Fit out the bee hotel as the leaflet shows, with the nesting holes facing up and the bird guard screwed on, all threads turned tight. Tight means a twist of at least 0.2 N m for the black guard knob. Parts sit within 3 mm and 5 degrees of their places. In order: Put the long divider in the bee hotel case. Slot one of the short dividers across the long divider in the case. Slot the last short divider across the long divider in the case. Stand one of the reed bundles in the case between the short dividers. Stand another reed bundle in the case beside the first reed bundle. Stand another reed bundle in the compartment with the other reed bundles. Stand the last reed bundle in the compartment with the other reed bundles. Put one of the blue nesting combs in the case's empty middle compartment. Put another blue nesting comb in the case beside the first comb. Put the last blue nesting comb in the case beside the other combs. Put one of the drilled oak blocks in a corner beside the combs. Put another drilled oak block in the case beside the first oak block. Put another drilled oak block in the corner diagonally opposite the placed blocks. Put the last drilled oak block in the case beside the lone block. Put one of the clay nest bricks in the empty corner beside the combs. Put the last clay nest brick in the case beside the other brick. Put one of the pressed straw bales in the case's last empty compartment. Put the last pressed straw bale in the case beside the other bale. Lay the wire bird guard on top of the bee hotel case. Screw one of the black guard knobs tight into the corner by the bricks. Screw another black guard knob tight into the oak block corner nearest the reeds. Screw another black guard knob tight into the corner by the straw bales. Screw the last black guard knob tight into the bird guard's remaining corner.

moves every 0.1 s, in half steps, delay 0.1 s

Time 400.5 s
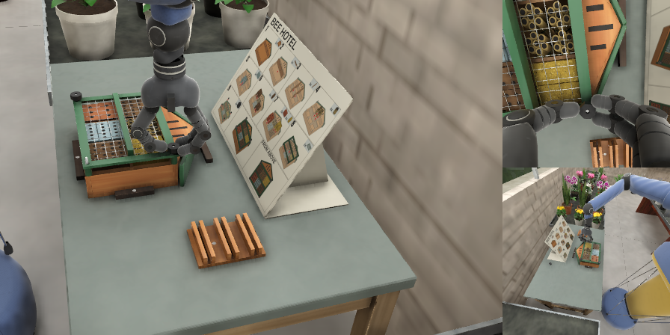C537 R469666486502600500599498515019t500477658i515518659m485521660e424536396

Ri500507500m500505500
hold
hold
hold
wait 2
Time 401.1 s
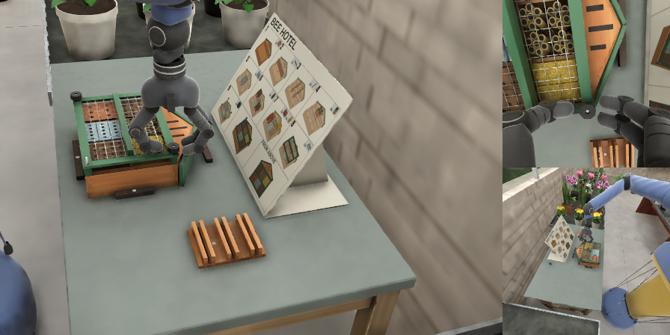C537 R469666486502600500599498515037t500469658i515529660m485529660e424536396

R496494501
hold
R498488502
R497472507
R499462523
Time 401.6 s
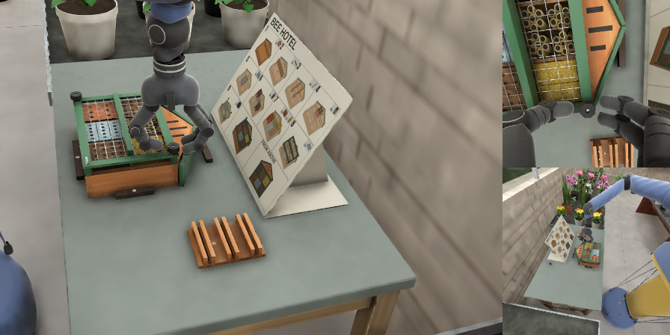C537 R469664486502600500599498515037t500469658i515529660m485529660e423536396

R502470557
R506484593e553504566
R507494609498498500500
R508496611498496500500
